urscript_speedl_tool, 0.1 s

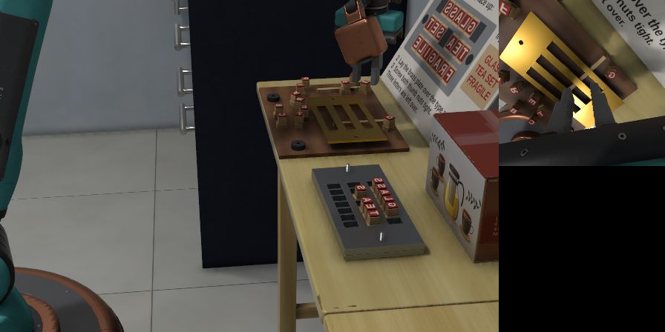R 202 504 1321, 0 100 -1, 89 0 -45, 24. Camera 606, -1 46 89, 100 2 0

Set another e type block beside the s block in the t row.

speedl(in_tool([0.230, -0.105, 0.014, 0.03, -0.01, 0.51]), a=5)
rq_move(200)
